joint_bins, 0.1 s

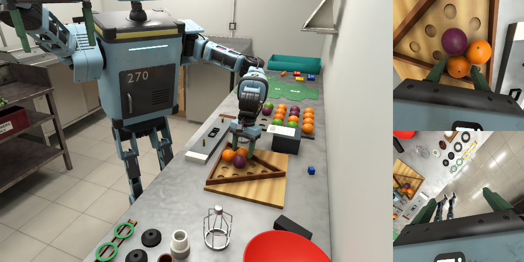R joints -37 147 72 47 111 -112 13, 529 -372 517, 9 0 -100, 0 -100 0, 110. L joints 84 35 -85 85 78 -80 -25, 516 184 52, 2 -8 -100, -96 -26 0, 61. Torso joints 503. Base. Camera 1134 -448 608, -73 49 -47, 56 83 0

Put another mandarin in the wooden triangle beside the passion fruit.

128 128 128 128 128 128 128 255 131 134 131 134 129 124 133 152 128 128 128 128
